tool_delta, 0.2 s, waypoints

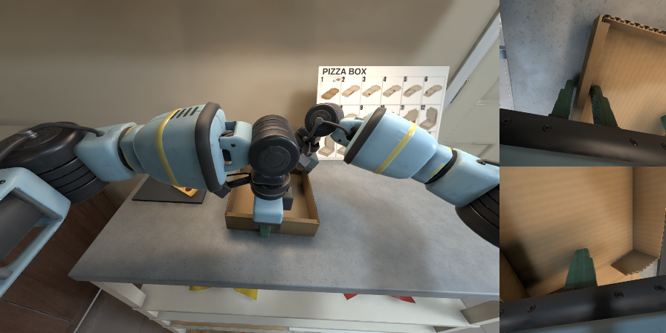R 75 344 370, -44 90 4, -90 -44 7, 0. L 34 342 216, 0 100 0, 9 0 100, 27. Base. Head 3 39. Camera 360, 0 63 78, 100 0 0

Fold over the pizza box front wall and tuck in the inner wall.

R500495510501501501500 L500501500500500500473 B500500500 E500500
